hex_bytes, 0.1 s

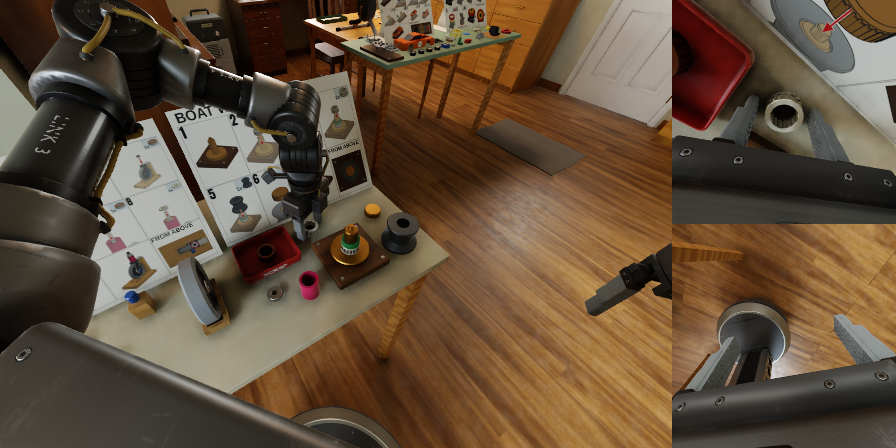R 414 350 146, 0 100 0, 95 0 -31, 110. L -64 492 436, 0 100 0, 53 0 85, 57. Base. Head 18 48. Camera 1289, 0 74 67, 100 0 0

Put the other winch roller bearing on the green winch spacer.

8008008008008008000007FF804805800800800CF9800800800800800
